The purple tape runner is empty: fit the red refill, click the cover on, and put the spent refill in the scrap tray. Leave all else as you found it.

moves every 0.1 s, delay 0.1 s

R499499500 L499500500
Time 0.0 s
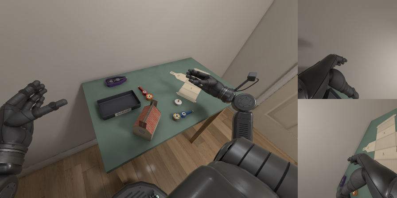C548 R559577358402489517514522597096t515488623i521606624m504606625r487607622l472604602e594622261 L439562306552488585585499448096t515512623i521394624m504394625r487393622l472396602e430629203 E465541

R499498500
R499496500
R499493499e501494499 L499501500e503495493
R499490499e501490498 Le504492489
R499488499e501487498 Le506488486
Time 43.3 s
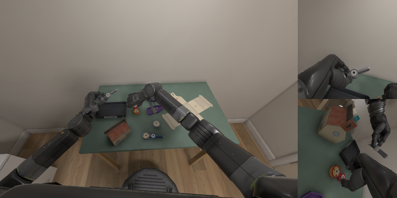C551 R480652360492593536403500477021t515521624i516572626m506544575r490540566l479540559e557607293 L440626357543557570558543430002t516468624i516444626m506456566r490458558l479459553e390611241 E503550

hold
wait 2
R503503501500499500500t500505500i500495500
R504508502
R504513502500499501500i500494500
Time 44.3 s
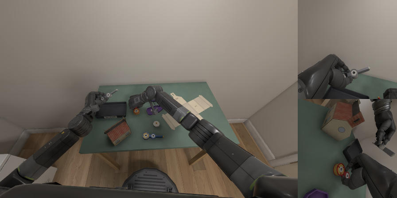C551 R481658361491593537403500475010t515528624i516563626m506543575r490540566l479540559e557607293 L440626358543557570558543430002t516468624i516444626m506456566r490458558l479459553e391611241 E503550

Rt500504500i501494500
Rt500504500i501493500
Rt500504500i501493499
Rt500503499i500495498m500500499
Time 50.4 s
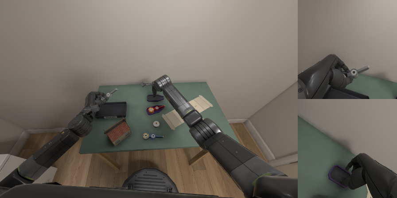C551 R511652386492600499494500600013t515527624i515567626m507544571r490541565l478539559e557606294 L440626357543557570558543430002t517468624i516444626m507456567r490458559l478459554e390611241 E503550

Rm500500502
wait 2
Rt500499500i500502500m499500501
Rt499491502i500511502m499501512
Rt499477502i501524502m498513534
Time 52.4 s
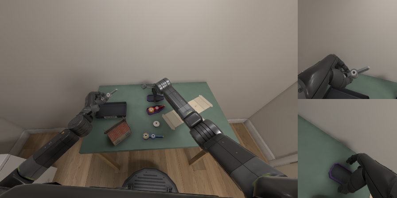C551 R512656386491600500496500600078t515502625i523593626m506596625r490540566l478539559e558607293 L440626357543557570558543430002t516468624i516444626m507456567r490458559l478459554e390611241 E503550

R501508499t500506500i500497500m500496500r500500498l501500499
R501504499t500502500i500498500r499500500l500500501
Ri500498499r500500501l500500501
Rr500500501 Lt500495498
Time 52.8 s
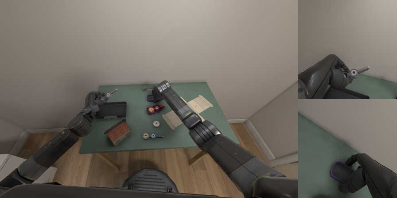C551 R513659385491600500497500600070t515506625i523591626m506591625r490540565l479539559e557608292 L440626357543557570558543430002t516468624i516444626m507456567r490458559l478459554e390611241 E503550

Rt500504500i500499500m500498500r500500499l501500499
Rt500499500i500498500m501499500r500499500l501500500
Rt500510500i500493501m500494500r500500499l500500499
R501498500t500502500i500496500m500495500r500500501l500500501
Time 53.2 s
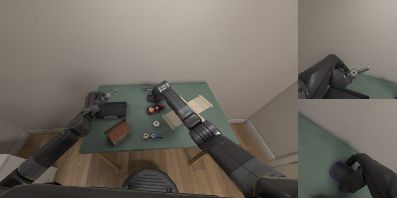C551 R513660385491600500497500600068t515506625i523590625m506589625r490540566l479539559e557608292 L440626357543557570558543430002t516468624i516444625m507456567r490458559l478459554e390611241 E503550

Rt500507500i500492500m500491500
Rt500509500i500490500m500488500
Ri500489500m500488500
Rt500506499i500498500m500496499r500500499l500500499
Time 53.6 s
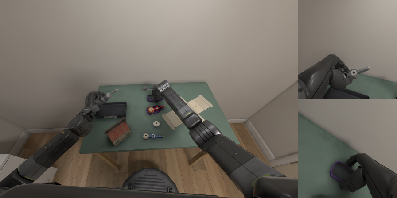C551 R513659386491600500497500600054t515511625i523581626m506580626r490540567l479539560e557608292 L440626357543557570558543430002t516468624i516444625m507456567r490458559l478459554e390611241 E503550

R500500499t502528494i499490498m500489496r500500497l500500498
Rt504547486i498481496m499480493l501500497
Rt505550481i498476494m499475491r500500497
R501498499t505551480i498472493m499472490r500500497l501501497
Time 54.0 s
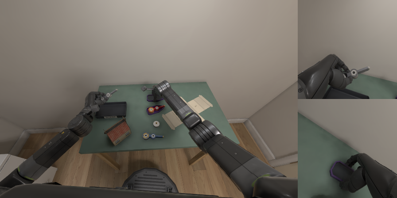C551 R512659386491600500497500600051t516514625i523580625m506580625r490540564l479539557e557608292 L440626357543557570558543430002t516468624i516444625m507456567r490458559l478459554e390611241 E503550

R501491499t504551480i498471493m500471490r500500497
R501481497500499500500r500500497l500500498
R501471488500496500500r500500497l500500498
R501467475500491500500
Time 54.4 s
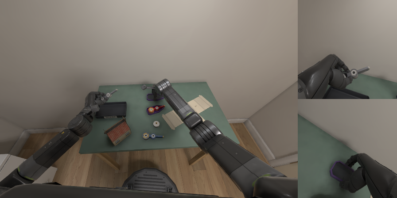C551 R512655385491600500496500600051t516514625i523580625m507580625r490540560l479540554e558608292 L440626357543557570558543430002t516468624i516444625m507456567r490458559l478459554e391611241 E503550

R500476458500485500500i498472493r500501497l500501498
R499488447500480500500
R499501448499480500500e531517475
R499507459499484500500r500501499l500501499e525512480
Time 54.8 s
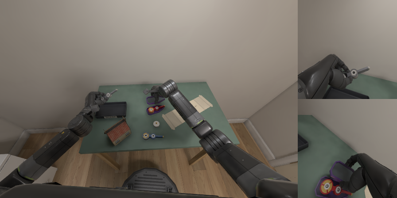C551 R512647369491600499476499597051t515514625i523580625m507580625r490541557l478541552e567614286 L440626358543557570558543430002t516468624i516444625m507456567r490458559l478459554e390611241 E503550

R500511476499491500500
R500513489
R500508498r499502499 Lt499495499
hold
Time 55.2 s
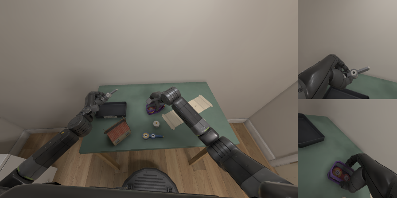C551 R512651360492600497465500594051t515514625i523580625m507580625r490542556l478542551e574617280 L440626358543557570558543430002t516468624i516444625m507456567r490458559l478459554e390611241 E503550

hold
R501499499
hold
R501502499500500501500
R502506498499501502500
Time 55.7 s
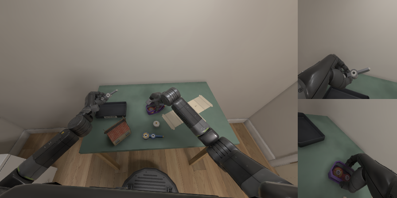C551 R512652360492600497465500594051t515514625i523580625m507580625r490543556l478542551e574618279 L440626357543557570558543430002t514468624i516444625m507456567r490458559l478459554e390611241 E503550

R502509498
R501509498
R501508499
R501507499
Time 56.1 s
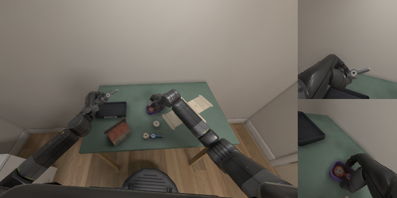C551 R512655360490599496466500594051t515514625i523580625m507580625r490543556l478542551e574618278 L440626358543557570558543430002t514468624i516444625m507456567r490458559l478459554e390611241 E503550

R501506500
R500505500
R501506499
R501509499
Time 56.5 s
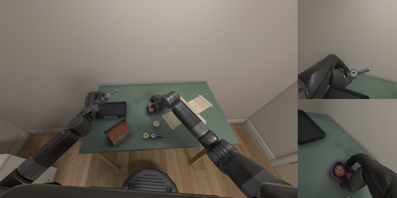C551 R512657360490599496466500594051t515513625i523580625m507579625r490543556l478542551e574619278 L440625358543556570558543430002t514468624i516444625m507456567r490458559l478459554e390611241 E503550

R501512499 Lt502495499i501504499
R502515499
R502516498
hold
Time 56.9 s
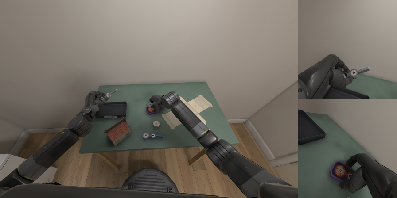C551 R511658361489599497466499594051t515513625i523579625m507579625r490543556l478542551e573619278 L440625358543556570558543430002t516467624i516444626m507456567r490458559l478459554e390611242 E503550

R502512498
R502507498
R502503498
R502498498
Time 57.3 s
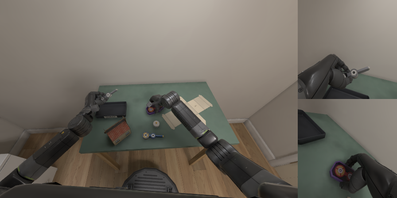C551 R511657361490599497466499594051t515513624i523579625m507579625r490543556l478542551e573619278 L440625358543556570558543430002t516467624i516444626m507456567r490458559l478459554e390611242 E503550

R502495498
R502492499
R501490500 L501498499
R500491500
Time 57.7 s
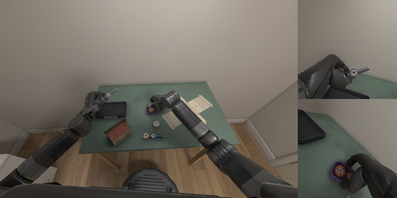C551 R512656359490599496466501594051t515513624i523579625m507579625r490543556l478542551e574619278 L440626357543557570558543430002t516467624i516444626m507456567r490458559l478459554e390611241 E503550

hold
R501497500
hold
hold
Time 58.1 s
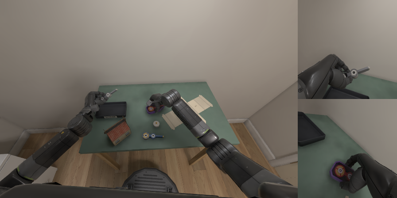C551 R512654360490599496466500594051t515513624i523579625m507579625r490543556l478542551e574618278 L440625357543557570558543430002t516467624i516444626m507456567r490458559l478459554e390611241 E503550

hold
R500503499
R500506500500500499500
R500508500
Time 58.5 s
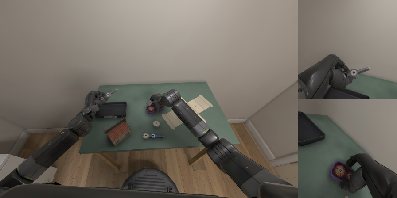C551 R512655360490599496466500594051t515513624i523579625m507579625r490543556l478542551e574618278 L440625357543557570558543430002t516467624i516444626m507456567r490458559l478459554e390611241 E503550

R500506500
hold
hold
R501500500
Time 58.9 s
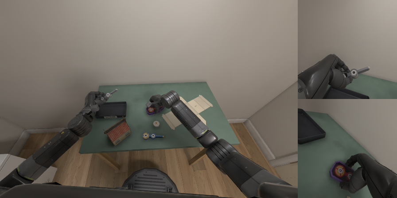C551 R511657360491600496466501594051t515513624i523579625m507579625r490543556l478542551e573619278 L440625357543557570558543430002t516467624i516444626m507456567r490458559l478459554e390611241 E503550

hold
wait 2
R501499499t502529494i499486498m499486496 L500501500497502501500
Rt500501500i500499500m500499500 L499504501493505502500
R501498500t500499500i500501500m500501500 L498507502488509504500
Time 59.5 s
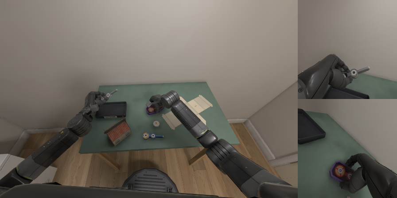C551 R511657360491600496466501594052t515512624i523579625m506579625r490543556l478542551e573619278 L440626357544559568556541428002t516467624i516444626m507456567r490458559l478459554e389610242 E503550

R501497500t500499500i500502500m500501500 L497511503483513506500
R501490500t500499500i500502500m500502500 L496516503478516509500t500494499i501506498
R502481499501501501500i500502500m500502500 L494519504475518511500t500493498i501508497m500500499r500500499l500500499
R505468498503504507500t500493499i500508500m500508500r500499504l501498502 L493521503475518511500t500492498i501509497m500499498r499499498l500500498
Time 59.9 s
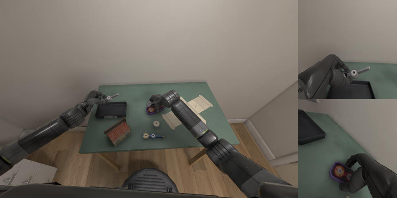C551 R512655360491600496466501594057t515509625i523581625m507581625r490543556l478542551e573619278 L439632358548576543539526412002t516467624i517444626m507456567r490458559l478459554e379595252 E503550

R510461496505508514500t500491499i500513500m500513500l501498503 L494521503478516511500t501491497i501509497m500500497l500499498
R515461493508513521500t500491500i500512500m500512500r500498506l500498506 L497521501482514510500t501489497i501510497m500500497r500499498
R518466490510517526500t500496500i500505500m500505500r500500504 L500521500487511509500i502511496m500500498
R519472488513518529500i500499500m499500500r500501503 L500518499492506505500m500499499l500500499
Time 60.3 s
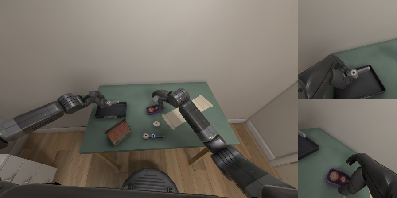C551 R515641358471596506480487597080t515499624i524595625m507595625r490541562l478539556e578621273 L436642358541590511517504402002t515467624i516444626m507456564r490457557l478458552e376582264 E503550

R519476488515518529500t500501500i500498500m500499500r500500502l501500502 L501514499t501491497i502509496r500500499
R518479489516517526500m500499500l501500502 L501507499t501494498i501505498
R516483490516516523500r500499501 Lt501496499i500504499m500501501r500501501l501501501
R513486492514514519500r500499501 Lm500501502r500501502l501501502
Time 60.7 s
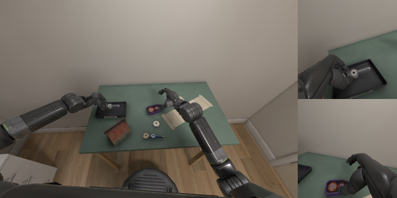C551 R520631356444576534511466593078t515500624i523593625m506594625r490541564l479539559e579629253 L436647358539592505514499401002t515467624i517444625m507455563r490457556l478458551e377583268 E503550

R510490493512511515500e484508465 L501499500m500501503
R507493496509508511500r500499501e491504477 Lr500500502
R505496497506505507500r500500501e496501486
R503498499503503504500e497501493
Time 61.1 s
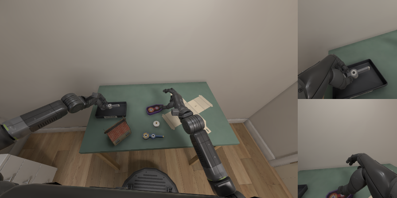C551 R524627354437558552531457585078t515500624i524593625m506594625r490540565l479539559e574633239 L436647358539592505514500401002t516468624i516444626m507456566r490458559l478459553e378583268 E503550

hold
hold
hold
hold
L501506499500501501500
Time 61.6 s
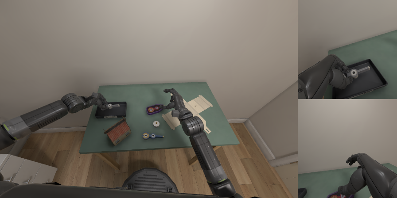C551 R524626354437555554533456583078t515500624i523593625m506594625r490540566l479539560e573633237 L436647358539592505514500401002t516468624i516444626m507456566r490458559l478459553e378584268 E503550

L502514498
L502521498
L502521499
L501518499
